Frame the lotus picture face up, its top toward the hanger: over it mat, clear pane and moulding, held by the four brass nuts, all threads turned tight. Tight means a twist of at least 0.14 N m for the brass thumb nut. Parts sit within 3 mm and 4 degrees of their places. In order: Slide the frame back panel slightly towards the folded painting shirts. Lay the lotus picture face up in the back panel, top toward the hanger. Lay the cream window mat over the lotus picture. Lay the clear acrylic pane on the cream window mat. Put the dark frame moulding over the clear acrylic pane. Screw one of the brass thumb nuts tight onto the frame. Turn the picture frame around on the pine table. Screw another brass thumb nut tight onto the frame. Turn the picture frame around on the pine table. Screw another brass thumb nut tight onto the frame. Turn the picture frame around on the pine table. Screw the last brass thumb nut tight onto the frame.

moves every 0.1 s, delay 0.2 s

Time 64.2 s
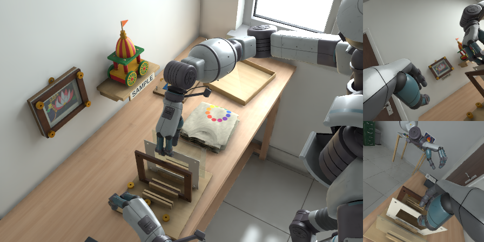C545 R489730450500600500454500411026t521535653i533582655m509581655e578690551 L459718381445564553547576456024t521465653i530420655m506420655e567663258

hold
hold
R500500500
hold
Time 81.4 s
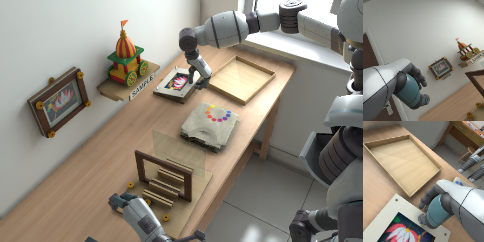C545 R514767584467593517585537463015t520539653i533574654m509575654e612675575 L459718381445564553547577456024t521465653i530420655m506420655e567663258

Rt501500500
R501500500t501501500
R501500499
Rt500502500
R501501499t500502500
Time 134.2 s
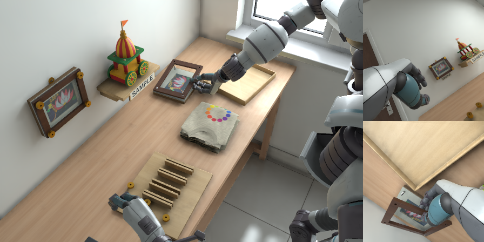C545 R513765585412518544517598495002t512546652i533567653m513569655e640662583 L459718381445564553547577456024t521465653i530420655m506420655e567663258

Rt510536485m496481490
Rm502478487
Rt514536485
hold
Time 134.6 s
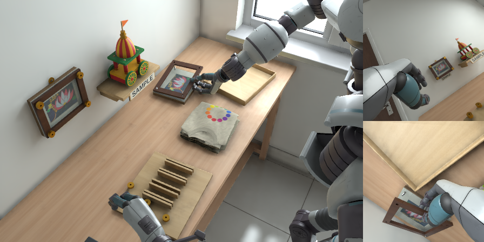C545 R513765586412518544518598495002t509545652i533567653m507570655e640662583 L459718381445564553547577456024t521465653i530420655m506420655e567663258

R500501501
R499495499497501500500t515536485m499479488
R498489498494501500500
R497487500496501500500
R496491502t513536485i498489496m494480489
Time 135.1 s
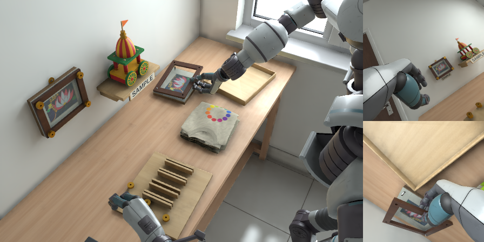C545 R513764585413520545518598492002t512546652i533567653m511570655e641662583 L459718381445564553547576456024t521465653i530420655m506420655e567663258

R493496501500501500500
R491500502500502501500t514536484m494479488
R492504502
R497507501t515537484i498489495m495478487
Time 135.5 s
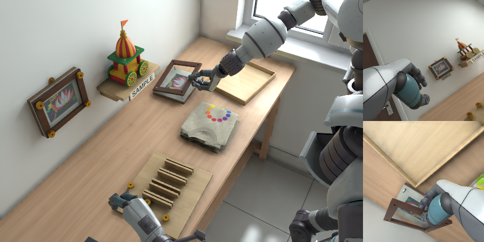C545 R511761586413521545518598489002t514546653i533567653m513570655e640659583 L459718381445564553547577456024t521465653i530420655m506420655e567663258

R500507500
R501505499
R501503499t514537484
R502501499499500500500
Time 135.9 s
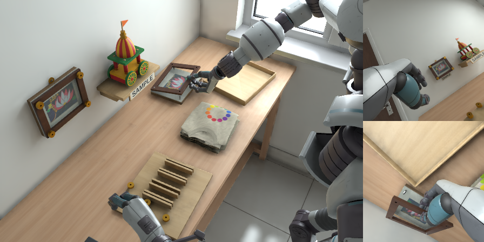C545 R510763586414520546517598489003t516545653i533568654m509570655e638661583 L459718381445564553547576456024t521465653i530420655m506420655e567663258

R503500499
R504500498
R504500498t515537484m498477487
R504500498
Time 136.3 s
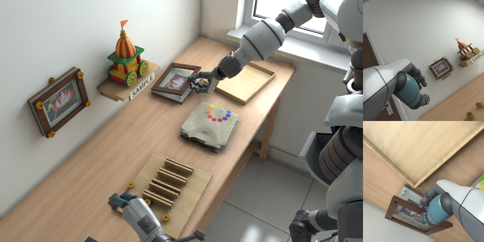C545 R510764586414521546517598489003t516545653i533568654m509570655e638661583 L459718381445564553547576456024t521465653i530420655m506420655e567663258

R503500499
R503500499
R503500499t515537484i497486494
R504500498
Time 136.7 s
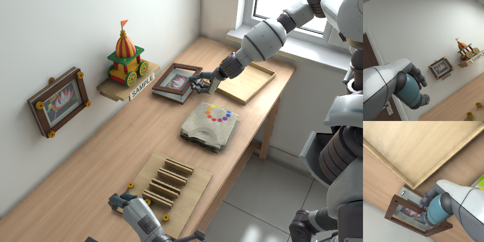C545 R512764585414521546517598489003t517545653i534568654m508570655e639661583 L459718381445564553547577456024t521465653i530420655m506420655e567663258

R504500498
R504500498
R503500498
hold
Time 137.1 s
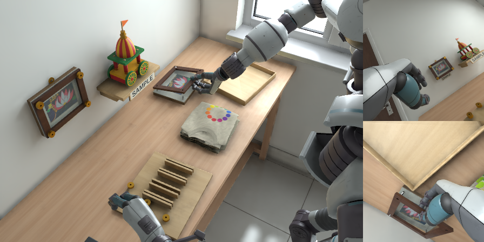C545 R513764584414521546517598489004t520545654i534570654m508568654e641661583 L459718381445564553547577456024t521465653i530420655m506420655e567663258

R500501500500499500500
R498503502
R497506504500499500500
R496506504
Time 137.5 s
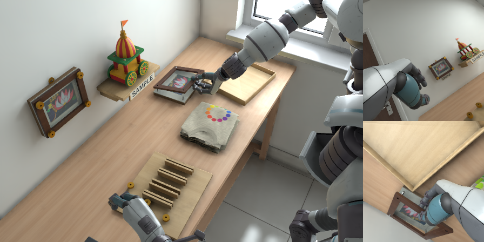C545 R514764584413520545517598489004t521545654i534570654m508568654e641661583 L459718381445564553547577456024t521465653i530420655m506420655e567663258

R498504502
R501502500
hold
R500500500
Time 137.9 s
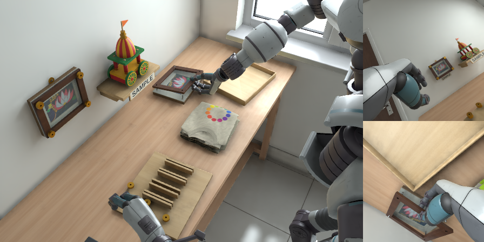C545 R513766585413520545517598489004t522545654i534570654m508568654e640662583 L459718381445564553547577456024t521465653i530420655m506420655e567663258

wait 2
Rt509537483i497484493
hold
R500499501500499499500
R500497502503499497500
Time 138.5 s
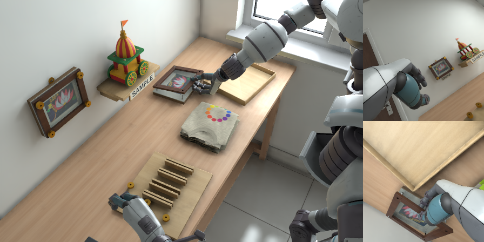C545 R513766585413520545517598489004t522545654i534570654m508568654e641662583 L459718381445564553547577456024t521465653i530420655m506420655e567663258

R499495503506499496500
R498496501505500497500
R497498500503502499500
R496499499t507537484i496482493m499481488
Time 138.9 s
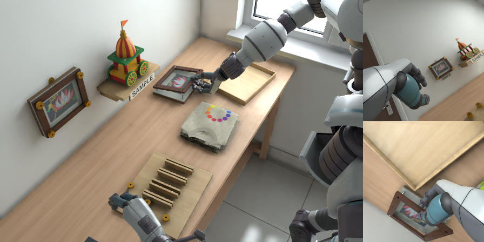C545 R513765586413521544521598494004t523545654i534570654m508567654e639661583 L459718381445564553547577456024t521465653i530420655m506420655e567663258

R496500498500502500500e490499499
R496500498500503500500
R496500498
R499500500t505536484
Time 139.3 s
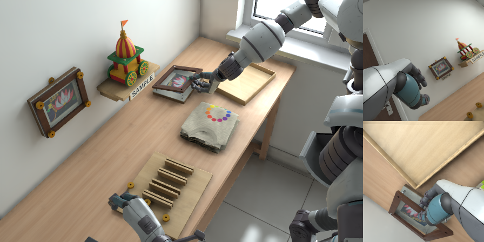C545 R512764585414521547521598496004t523545654i534571655m509567654e636660583 L459718381445564553547576456024t521465653i530420655m506420655e567663258

R502500501500499500500
R504500502500498500500
R505500502500497500500
R504500502
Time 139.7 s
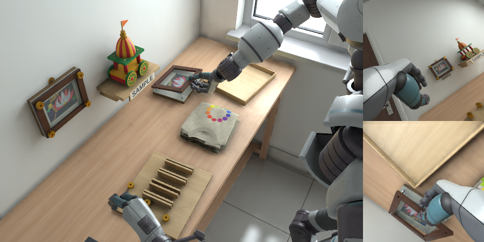C545 R511764585415521548521598496004t524545654i534570655m510567654e635660583 L459718381445564553547576456024t521465653i530420655m506420655e567663258

R504500502499498500500
R504500502499497500500
R504500502
R504500502500498501500
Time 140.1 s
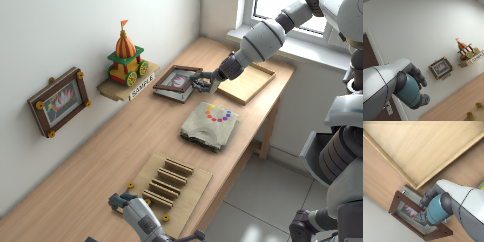C545 R512764586413521545522598496004t523545654i534570655m510567654e638660583 L459718381445564553547576456024t521465653i530420655m506420655e567663258

R504500502499498501500
R505500502499497500500
R503500501499498500500t504536484i496483493m497482489
R498501496496502502500
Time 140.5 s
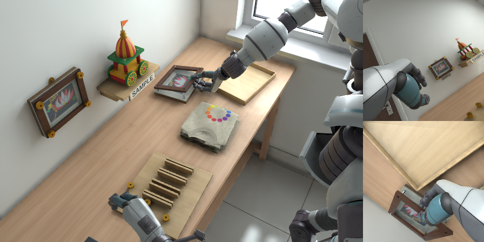C545 R514764587412520542521598496004t523545654i534570655m510567654e641659583 L459718381445564553547576456024t521465653i530420655m506420655e567663258

R494503492494506503500
R494505494495505502500
R495506499
R499503501
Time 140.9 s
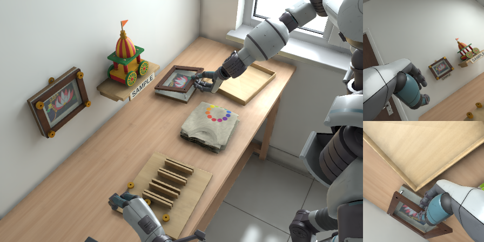C545 R514764585412521543519598491003t524545654i534569654m513568654e641660583 L459718381445564553547577456024t521465653i530420655m506420655e567663258

R502502500
R502501500
hold
R500499500t502536484i497485493
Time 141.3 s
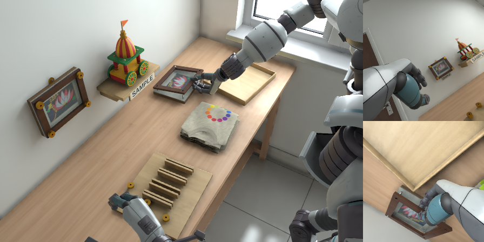C545 R513766585413521544518598489003t524545654i534569654m513568654e640662583 L459718381445564553547576456024t521465653i530420655m506420655e567663258

hold
hold
hold
R500500500498500496500
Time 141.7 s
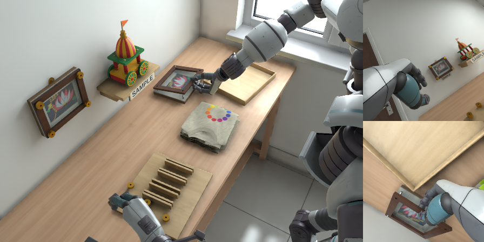C545 R513765585413521544518598489003t524545654i534569654m513568654e640661583 L459718381445564553547576456024t521465653i530420655m506420655e567663258

R500500501496500492500e491489500
R498499501494501490500i497486494e491490500
R499501501494501490500
R499501501495500491500
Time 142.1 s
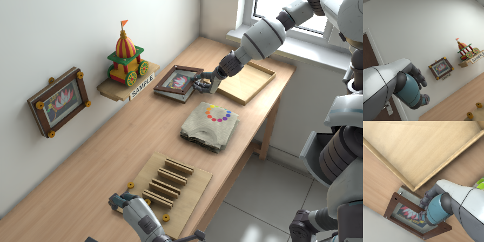C545 R513766585414528543525596486004t523545654i534569654m513569654e639659583 L459718381445564553547577456024t521465653i530420655m506420655e567663258

R499502501495500491500e488491499
Rm494478487
hold
hold
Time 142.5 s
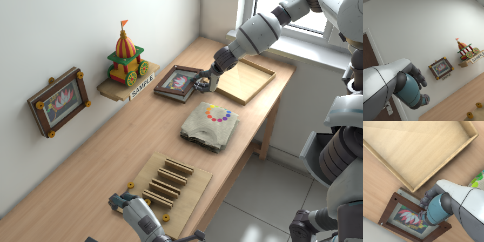C545 R513766585419541541536591480004t523546653i534570654m513570655e634655583 L459718381445564553547577456024t521465653i530420655m506420655e567663258

hold
R498500500499500497500t503526490i498488495m498481490
R498499500498500496500t501509497i499496498m500493497e497500500
R498500500497500495500t500499500i500501500m501500500
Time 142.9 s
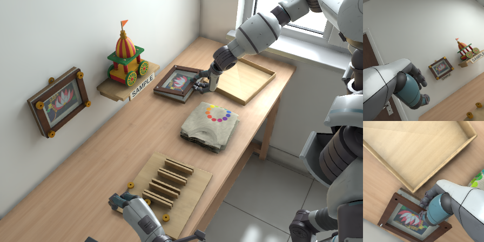C545 R513767585419542541537591480004t522546653i534571654m509571655e634655583 L459718381445564553547577456024t521465653i530420655m506420655e567663258

R500501500497500495500m500500499e499503500
R500500500497500495500m499501500
R501503500497500494500t500500499i500501500m499501499
R503503499497500494500t500498500i500503500m500503500
